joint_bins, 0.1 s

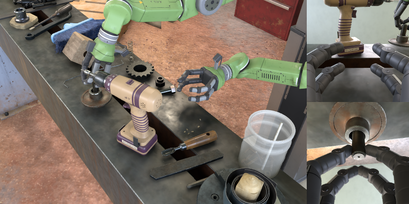R joints 1 33 36 33 154 88 64, 769 -211 994, 47 -1 -88, 2 100 -1, 13, tips 18 -13 147, 18 16 146, -18 5 145, -18 -5 145. L joints -58 -15 24 73 -74 -77 -150, 500 -49 967, 99 10 3, 10 -99 -2, 41, tips 19 29 147, 18 -29 146, -18 -29 147, -18 29 147. Torso joints 774. Camera 994 608 1627, -37 -65 -66, -87 49 0

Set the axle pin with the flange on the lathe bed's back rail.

128 128 126 128 129 125 129 0 128 128 128 128 128 128 128 128 128 128 128 128 128 128 128 128 128 128 128 84 128 128 128 128 128 128 128 128 128 128 128 128 128
